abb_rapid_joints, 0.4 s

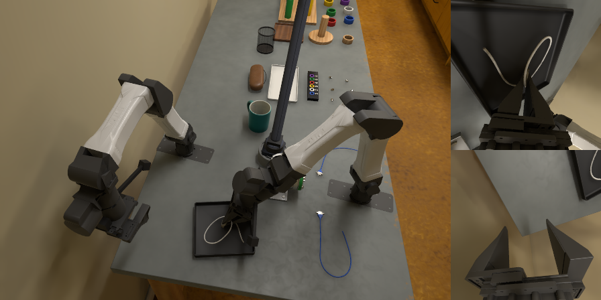R joints -1 25 75 80 87 0, 398 -294 115, -1 5 -100, 1 100 5, 75. L joints 58 13 125 8 77 -109, 296 -70 23, 10 -58 -81, 13 -80 59, 6. Camera 731 72 882, -62 -20 -76, -32 95 0
T_ROB_R: MoveAbsJ [-0.5,25.3,75.1,80.3,87.1,0.2], vmax, fine, tool0;
T_ROB_R: g_MoveTo 75.0;
T_ROB_L: MoveAbsJ [57.8,12.7,125.1,8.2,77.1,-108.9], vmax, fine, tool0;
T_ROB_L: g_MoveTo 6.2;

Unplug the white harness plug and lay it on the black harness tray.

T_ROB_L: MoveAbsJ [57.6,12.3,125.1,9.3,77.0,-109.2], vmax, fine, tool0;
T_ROB_L: g_MoveTo 25.4;
